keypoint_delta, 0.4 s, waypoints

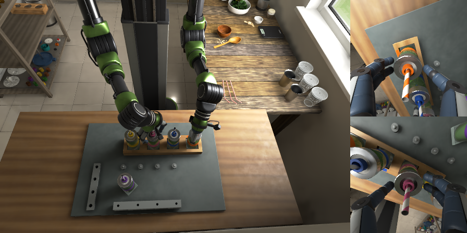R -50 804 377, -1 100 -1, -83 -1 -56, 61, tips 0 -39 145, 12 38 147, -12 38 146. L 140 804 384, 0 100 1, -34 1 -94, 61, tips 0 39 145, 12 -38 146, -12 -39 147. Base. Camera 1808, 5 86 51, 100 -6 0

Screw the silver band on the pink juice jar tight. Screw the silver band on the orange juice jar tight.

R500499500477500494525501507t500505500i500495500m500496500 L499500500513499504487500491t500496500i500504500m500504500 B500500500
